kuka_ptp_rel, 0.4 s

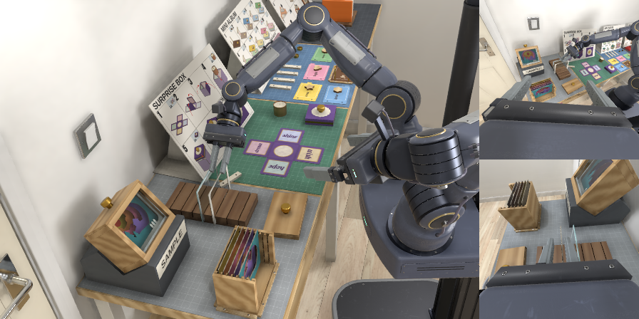R joints 24 48 38 89 9 35 97, 572 -38 161, 23 78 -58, 96 -28 0, 20. L joints 11 -25 -22 95 36 89 100, 301 324 467, 60 -66 -46, -73 -69 4, 110. Torso joints 510. Base. Camera 392 1103 1072, 8 -79 -61, -100 -4 -9

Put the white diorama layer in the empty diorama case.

R: PTP_REL {A1 0.83, A2 0.86, A3 -0.09, A4 -0.26, A5 -0.06, A6 0.06, A7 -1.16}
